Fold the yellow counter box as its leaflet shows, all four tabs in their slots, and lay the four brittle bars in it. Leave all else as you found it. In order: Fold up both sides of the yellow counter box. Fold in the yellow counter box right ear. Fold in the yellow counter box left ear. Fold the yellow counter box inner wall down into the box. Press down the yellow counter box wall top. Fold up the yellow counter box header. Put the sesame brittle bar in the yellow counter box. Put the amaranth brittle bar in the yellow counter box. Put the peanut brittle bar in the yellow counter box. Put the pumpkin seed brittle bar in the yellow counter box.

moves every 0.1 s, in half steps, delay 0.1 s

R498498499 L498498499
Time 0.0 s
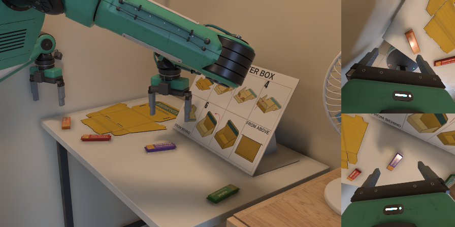C521 R499624561499600499589500454110e529556474 L390630613499600500589501454110e320609564

B500495504
B502483513
B504468526
B506455536
B507447543
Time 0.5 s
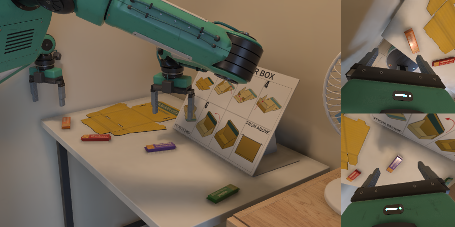C521 R503623564500600499591500459110e536556478 L391630611499600500591500459110e323609560

L503498497 B508445544
B507450540
B505459533
B503474522
hold
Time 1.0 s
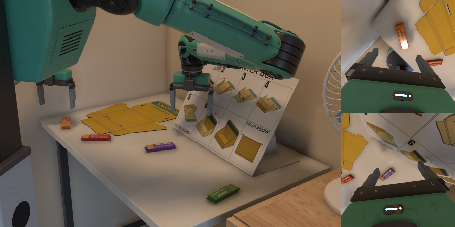C521 R517624573499600499596501472110e561556493 L400630604499600500596501472110e339609543

hold
hold
hold
hold
hold
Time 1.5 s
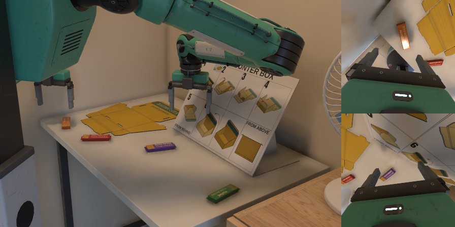C521 R516624574500600499596500473110e563556495 L399630604499600500596501473110e340609542

hold
hold
R493498502500504500496 L500500500500502500500
R477504516500520500500 L522500510500508500500
R456512531502538501496 L547502524500516500497
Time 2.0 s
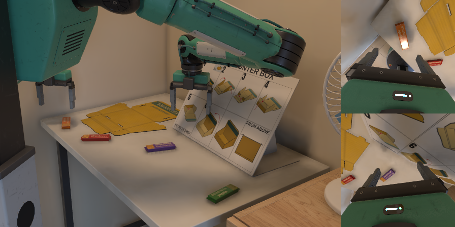C521 R516624575499600499595500470106e563556495 L400630604499600500596501471110e340609542

R439518545504554501500 L567504536501524498500
R431522553504562501495 L578506541501528498500
R425520554501566502500 L589504546501530498500
R427520552501564502496 L594504549501532498497
R434518550504560501500 L593504547501532498500
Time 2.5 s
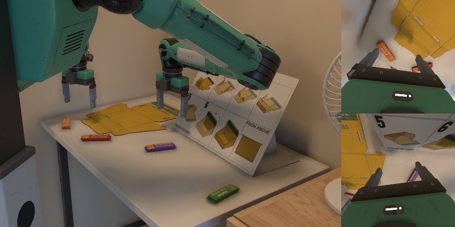C521 R499630588498600501567502426093e553568508 L421631615499600499586500450104e353605555

R439516545504556501497 L589504544501532498500
R445514541504550501500 L582504540502530499500
R451512534504542501500 L576504538502528499497
R472506519502524501500 L569502536501526498500
R490500506 L565502533501522498500
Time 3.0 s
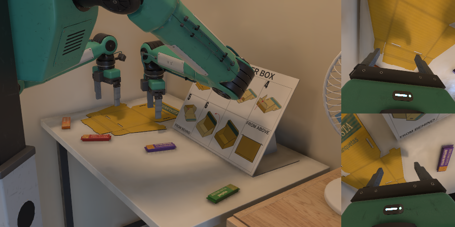C521 R485634599499600504528504404090e539578520 L443633627499600500569500428101e370595569

L560502529501520498500
L552502523501518498500
R499498498500500500500 L529500514
R496498499 L507498504502504499500
Re494506500
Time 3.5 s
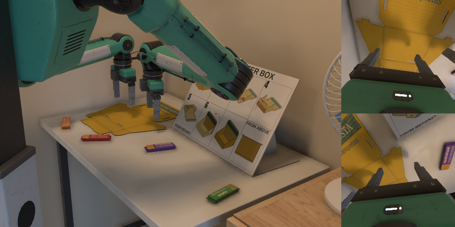C521 R485634599499600504526504404090e538578520 L456634633500600499558500419101e383586576

hold
hold
hold
hold
hold
R497496497 L497496497
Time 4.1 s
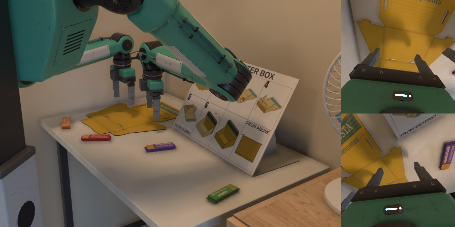C521 R485634599499600504527504404090e537579520 L456634633500600500558500418101e382587576

hold
hold
hold
L499522502
L503546505
L503554505
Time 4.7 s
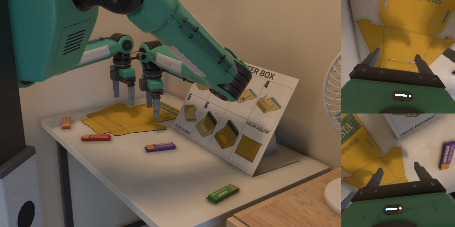C521 R485634599499600504527504404090e538579520 L456636633500600500558500418101e383587575

L503546505500500500500
L501540502
L500532500
L496522499
L497512497
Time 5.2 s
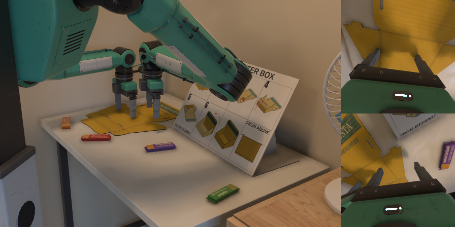C521 R485634599499600504527504404090e538579520 L457648635500600500557500418101e386586574

L502508486500502500500
L508506473
L512506464498502499500
L512506464498502499500
L507506475
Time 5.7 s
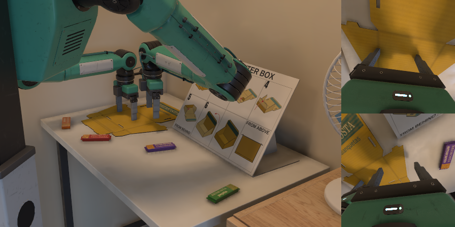C521 R485634599499600504527504404090e537579520 L458649631500600500557501418101e386588573

L502506486
hold
hold
L510506488
L519506485
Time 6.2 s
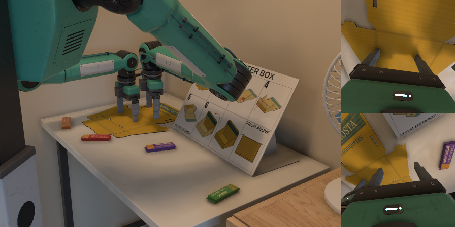C521 R485634599499600504527504404090e537579520 L459649628499600500556501417101e386589571

L516506486499502498500
hold
hold
hold
R512504503 L499500498498500499500
R523508507 L499490498500500500500
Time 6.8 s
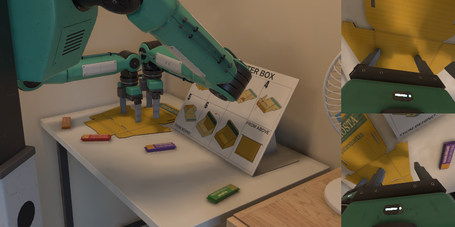C521 R485634599499600504527504404090e537579520 L462649627500600500555501417101e388588571

R520504504 L498468499
R506500500502498499500 L494444507499498498496
L483440531499486498500
R497498497500500500500 L474452557497474497493
L470468570497468497500
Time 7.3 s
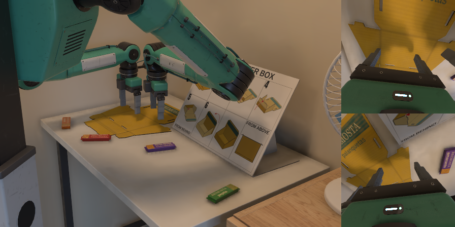C521 R488635600499600505527505404090e539578519 L461640630500600500559500419097e387587573

L471478575497466497497
L472484571497468497500
L475486559497472497500
L484490533499484498500
L493494510
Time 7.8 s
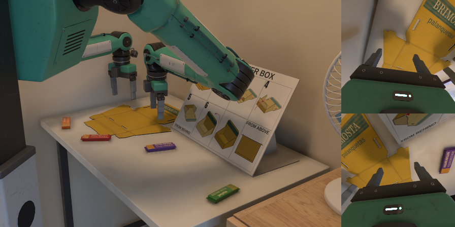C521 R488635600499600504527505404090e539578519 L454635648503600497579495439090e388578582

hold
hold
R496522499 L498524499
R496546501 L498550499
R496554501 L498556499502500501500
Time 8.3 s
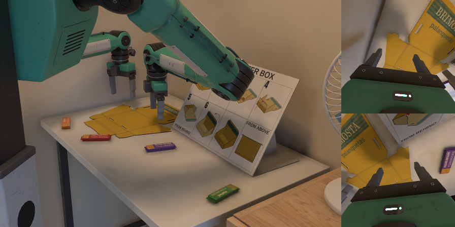C521 R488637600499600505527505404090e538579519 L453636650504600497581495441090e389577582

R496546501 L498548499
R496538499 L496542499
R496530499 L497534497
R496516505 L504516495
R495504509 L509504490
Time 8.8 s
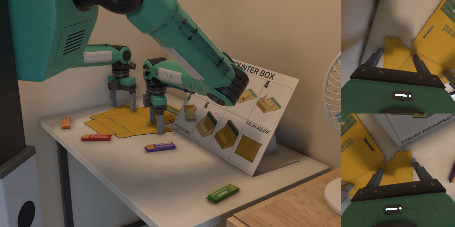C521 R487649600499600504527505404090e535582519 L453649650503600498581496441090e392576582

R495504511 L509504490
R495502511502502501500 L507504491
R495500509500502500500 L504502493500500500500
R496498507498500499500 L504500493501500502500
R496496505494500498500 L504498493503500505500
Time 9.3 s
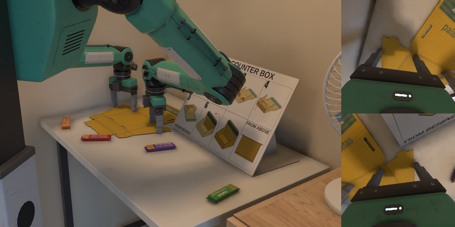C521 R487650601499600502527502404090e534582521 L454649650502600499581498441091e393576581

R496494505490500497500 L504496493506500508500
R494494507488500497500 L505496491507500510500
R494494507488500497500 L505494489506500508500
R492484508502498501500 L506486487499502498500
R488474511517496505500e509502484 L507476483489506487500
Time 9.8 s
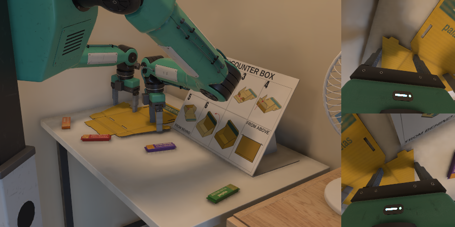C521 R487649602502600493527492404090e531581526 L455648650494600505581508442091e395575580

R484464512526494510500e519504470 L508464479481508478500
R480456511532490511500 L508458473478512475500
R475452516534482512500 L507458467476516475500
R469452520532478513500 L508460463475522476500
R472460519522476510500 L505462468482526482500
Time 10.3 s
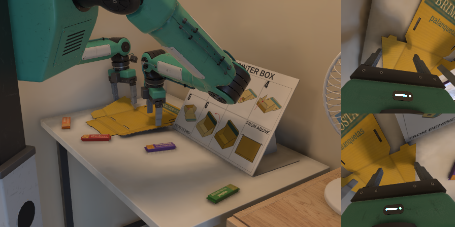C521 R484640604495599514535514407090e537581519 L456640646510599491574487435090e389579580

R472466517515474506460 L505464468487526488460
R480478511509482505460 L503478476491516493460
R491490504503492503460 L499490489497506497460
R496498499500500500465 L499498498501502498472
R498498499
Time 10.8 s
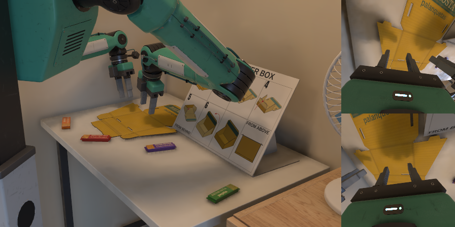C521 R479634608486596524549528417046e539579518 L457633640517596479561473425040e387580580

R499498498500500500500 L497500497500500500500
R498498499502498501500 L497498495498500499500
R487498509509492505500 L502498484493508496500
R476500518516486509500 L510500472486514490500
R475508524518488511500 L514508466483512487500
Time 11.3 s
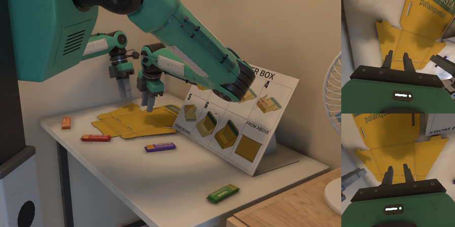C521 R478634609484595526550530419030e539579518 L458634639518595476558470424030e388580580

R478516525516494511500 L514516471485504487500
R481520522512500508500 L513518477488500490500
R487518515509500507500 L510518480490500493500
R490514512505500504500 L506514485
R492510508 L503510488
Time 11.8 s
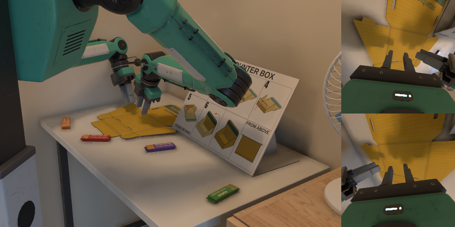C521 R473638615475590536551544426030e537582516 L462638632525590463551455426030e390580579

L500504492
R499498498 L496498499502500501500
R509486482495500496500 L487484515507500504500
R520476466488500490500 L477474531512500510500
R527478458479500486500 L470478539519500514500
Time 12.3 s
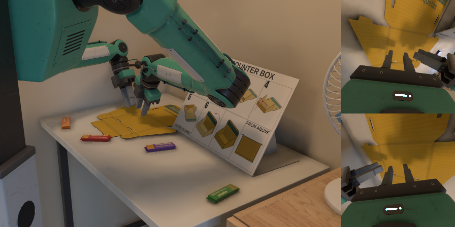C521 R474639615475590536551544426030e537582517 L462639632525590465551457426030e390580579

R530492454474500482500 L465494544524500517500
R531510450472500482500 L464510548528500518500
R528522452474500482500e498498506 L467520545527500516500
R519516468484500489500 L477516529518500511500
hold
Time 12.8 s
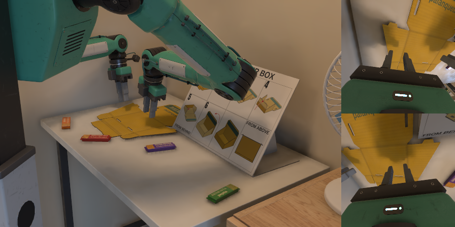C521 R482639603489598516556519419030e540578518 L454639644511598485556481419030e387579582

R499498498499500498500
hold
hold
hold
hold
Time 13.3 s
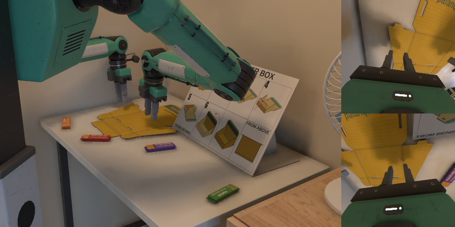C521 R483639601492599513556515419030e540578518 L453639645509599487556485419030e387579582

L497498497
hold
L497498497
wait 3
R487512515493504496517 L497494503502490501514
R477526529484508491529 L496488507502482501529
R474528534482510489500 L495486511502480501500
R479524529486508490500 L493486510501480502522
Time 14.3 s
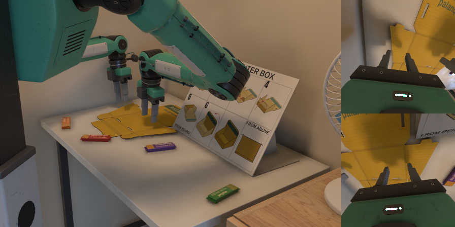C521 R480642604495600507554509417059e535579524 L453638646509599489561486422053e386579582

R487528515491504493500 L495486509503478503500
R495528505497502497500 L498486508503478503514
R498522499 L498486508502480501500
R500512500500500500500 L498486508502482501500e499488510
R501508498 L496492505502488501500e500490508
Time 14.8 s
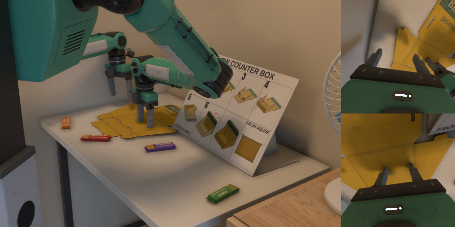C521 R477649609500600500551500414059e527581531 L452635649509599493575488435089e386579582

R498508499
R489508503502496501500
R476508510502494501500
R465508515500492500500 L498498499
R460508516502490501500
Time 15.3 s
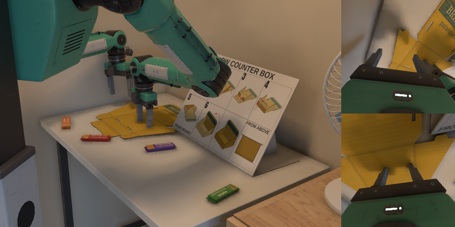C521 R476649610500600500553500415059e525580533 L452634650509599494579489439089e386578583

R463508512502490501500
R466508509500492500500
R478508504
hold
hold
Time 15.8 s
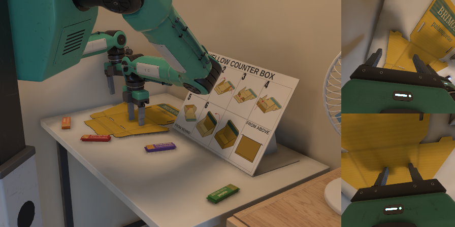C521 R469649613500600500558499419059e520580538 L452634650509599494579489439089e386578583

hold
R497502497
R499492498
R499470498500502500500e504498501
R504448493502504501512e513494497
R524446475506516502500
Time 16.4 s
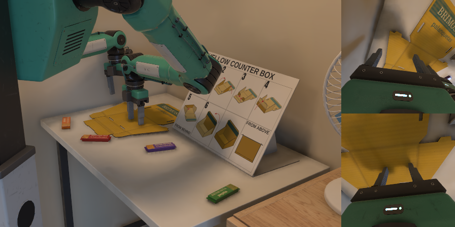C521 R468647614500600499558499419059e521580538 L452635650509599494579489439089e386578583

R545454459507530504522
R556470449509538505500
R556478449509538505508
R551482452507536504500
R543484458507530504500
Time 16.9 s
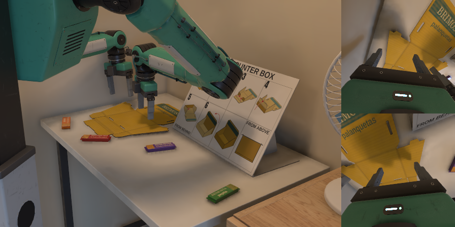C521 R480637604498600507535507407090e534580524 L452634650509599494579489439089e386578583

R526490474506518502500
hold
hold
R498500499498500499500
hold
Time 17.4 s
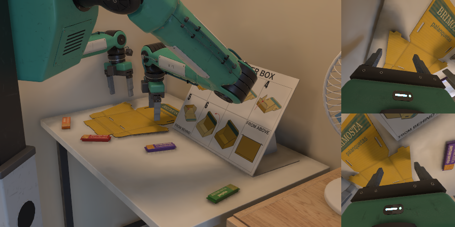C521 R486635598498599511521511403090e540579516 L452634650509599494579489439089e386578583

R499502498 L499502498
R497520497e488512499 L503520497499502502500
R497542497 L507540498499504502500
R498548499 L508546500500504500500
R498544499 L506542500500504500500
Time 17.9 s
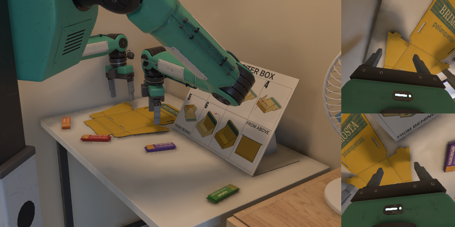C521 R486640598498599510521510403090e538581515 L453639650508599493578490438089e388577583

R496536499 L504534499
R498528499 L501528496
R498514508 L505516491
R494502513 L510502488
R494494515500498500500 L508494488
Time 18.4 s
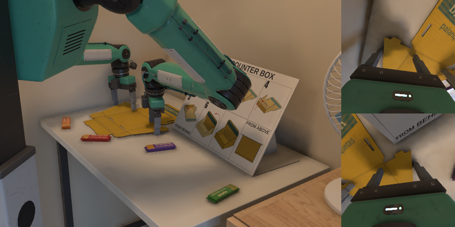C521 R486649599498599510521510403090e536583515 L455648650508599493577490437089e392574583

R493488510 L505488491500502500500
R491480510504496501500 L503484488499504498500
R487472509506494502500 L504480485497504495500
R487466511510492503500 L504478478493506494500
R482464514512490503500 L505472474490510491500
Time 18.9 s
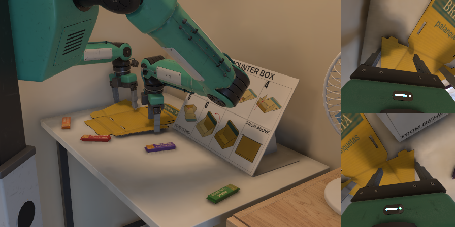C521 R485646601498600510524510403091e536582517 L456645649508599494575490435091e391576582

R478460519517486505500 L506466471487516488500
R473458522519480507500 L507462467485520487500
R471462523518476509500 L508464463485524487500
R471466523517476507460 L506466464487524488460
R479478515511484505460e497502503 L503476474490516493460
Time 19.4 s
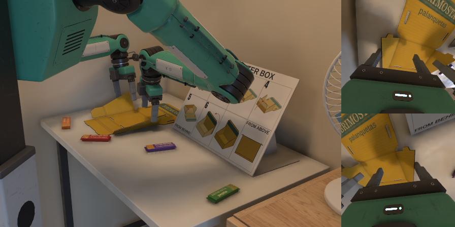C521 R480637604491598520538522410090e539580517 L457637643514598483563478426090e388578581

R488488505505492504460 L502488486495508496460
R496496501502498501463 L500496494498502499474
hold
hold
R496498501502498501500 L499498496499502498500
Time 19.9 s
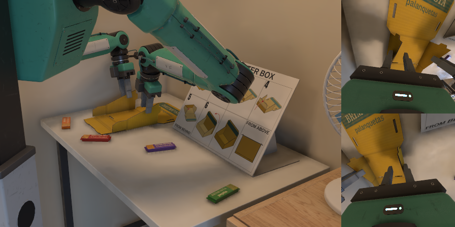C521 R478634606488596524544527414031e539580518 L458634640515596478557473422031e388579581

R487498509509492505500 L502498484491508493500
R478500521516486509500 L508498471484514489500
R476508526518490511500 L512506466482510489500
R478516525518496511500 L513514468484504489500
R484520520514500508500 L511520474486500492500
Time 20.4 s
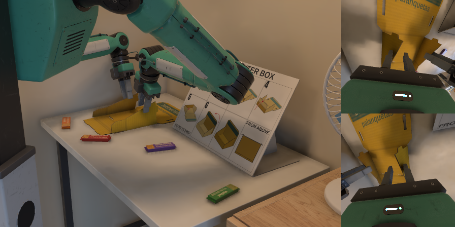C521 R475635610481593531548537420031e538581517 L460634635519593468549463421030e390578581

R487520517511500505500 L508520479490500493500
R490516514 L504516485
R491512510 L503512488
R494506507 L503510490
R498500499 L500506494
